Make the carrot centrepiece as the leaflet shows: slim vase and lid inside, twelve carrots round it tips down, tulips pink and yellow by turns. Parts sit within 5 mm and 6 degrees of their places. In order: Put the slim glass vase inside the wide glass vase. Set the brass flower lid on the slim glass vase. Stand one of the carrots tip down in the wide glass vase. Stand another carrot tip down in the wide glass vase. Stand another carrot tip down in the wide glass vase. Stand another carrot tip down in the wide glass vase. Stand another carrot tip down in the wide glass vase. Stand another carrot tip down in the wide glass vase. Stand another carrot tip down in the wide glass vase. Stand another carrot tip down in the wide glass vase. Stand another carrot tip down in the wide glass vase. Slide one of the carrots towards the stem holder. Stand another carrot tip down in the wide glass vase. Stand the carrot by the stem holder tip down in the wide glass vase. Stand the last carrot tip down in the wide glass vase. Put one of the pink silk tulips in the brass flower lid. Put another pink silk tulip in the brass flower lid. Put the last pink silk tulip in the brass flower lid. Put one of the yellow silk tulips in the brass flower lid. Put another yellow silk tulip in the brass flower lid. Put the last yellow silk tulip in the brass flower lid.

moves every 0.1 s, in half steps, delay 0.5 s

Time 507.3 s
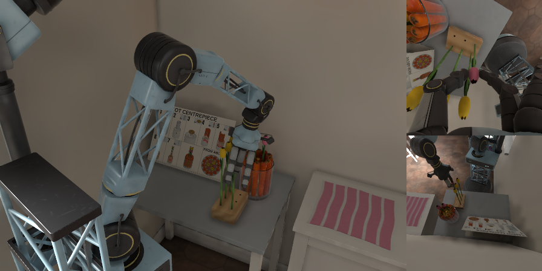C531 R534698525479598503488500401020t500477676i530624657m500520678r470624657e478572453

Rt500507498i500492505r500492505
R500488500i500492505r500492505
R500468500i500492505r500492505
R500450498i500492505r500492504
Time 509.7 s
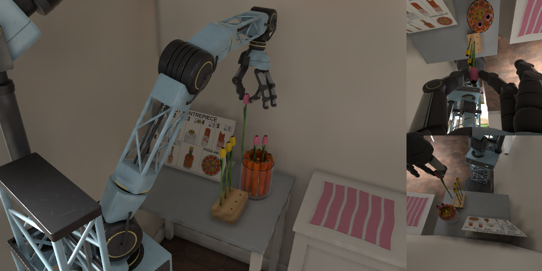C531 R544640559488598483582500443018t500477675i530596676m500518678r470594676e491583473

R562508483500454498500e518512497
R552516462502468500500
R527528479502484500500
R506528499
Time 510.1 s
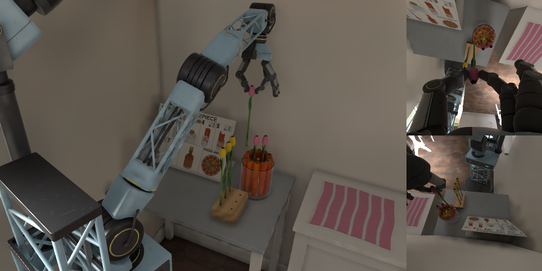C531 R552641578494598479597500475018t500477675i530596676m500518678r470594676e500599494

R500510500500498498500
hold
R500500500
hold
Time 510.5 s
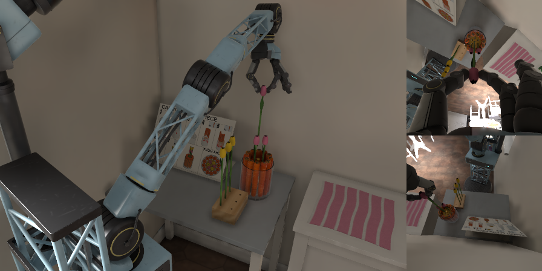C531 R563642578501598479600501506018t500477675i530596676m500518678r470594676e504604498

hold
R496512503
R492526503
R494536503
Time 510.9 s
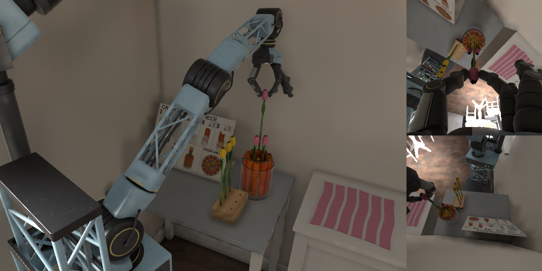C531 R564645578502598479600500509018t500477675i530596676m500518678r470594676e504603496

R498538500
R500536500
R500532500
R500524500
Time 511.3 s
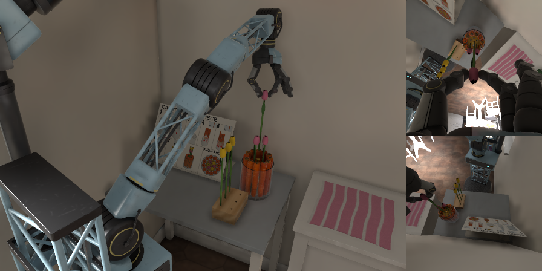C531 R564646578502598479600500509018t500477675i530596676m500518678r470594676e504603496

R500518500
R500512500
R500510498
R500508500
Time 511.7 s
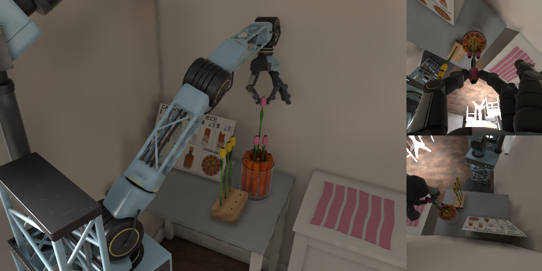C531 R563654579502598479600500509018t500477675i530596676m500518678r470594676e504601494

R500508500
hold
hold
hold
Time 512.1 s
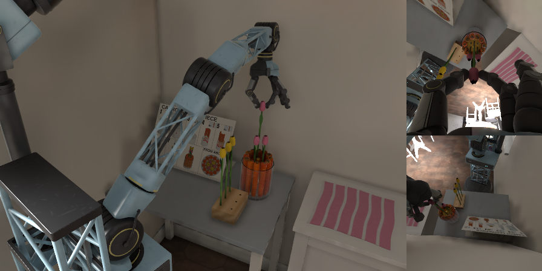C531 R563659579502598479600500509018t500477675i530596676m500518678r470594676e504601493

hold
R500522500
R500548500
R502572500e513504492
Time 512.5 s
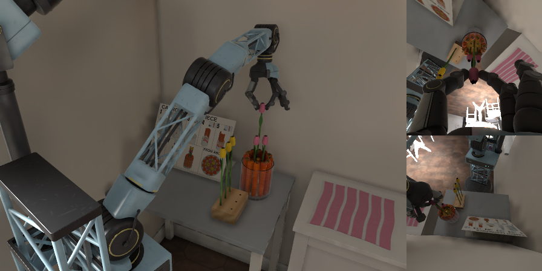C531 R563660579502598479600500509018t500477675i530596676m500518678r470594676e504601493

R502582500e515508491
R500586500e515508495
R500584500
R500580500
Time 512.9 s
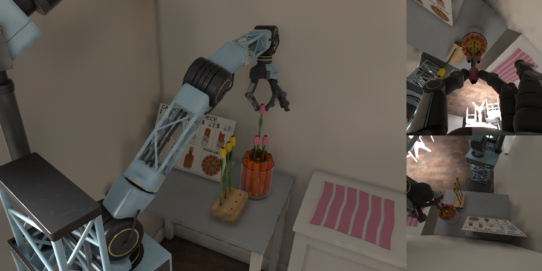C531 R563663579502598479600500509018t500477675i530596676m500518678r470594676e504601493

R502572500
R500550500
R500528500
R500510498
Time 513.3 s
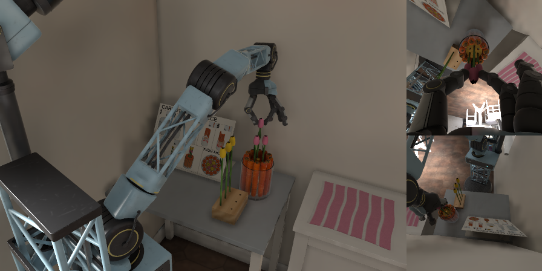C531 R563680579502598479600500509018t500477675i530596676m500518678r470594676e507602492

R500504500
hold
hold
Rt500504499m500495499
